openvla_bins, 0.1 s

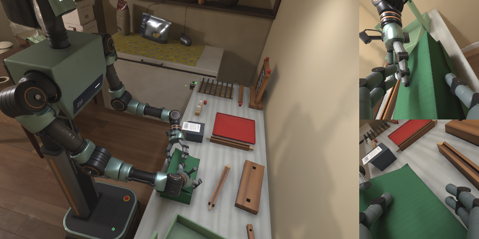R 59 272 1070, 36 5 93, 63 73 -28, 89, tips 0 -54 146, 12 52 147, -12 52 147. L -14 199 1099, 5 90 -44, -80 30 53, 80, tips 0 52 145, 12 -44 146, -12 -45 147. Base. Camera 1831, 8 -76 -65

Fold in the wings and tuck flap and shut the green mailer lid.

127 129 130 124 129 117 182 128 128 128 128 128 128 128 128 128 128 113 131 128 128 128 139 128 128 128 128 131 128 128 131 128 128 128 128
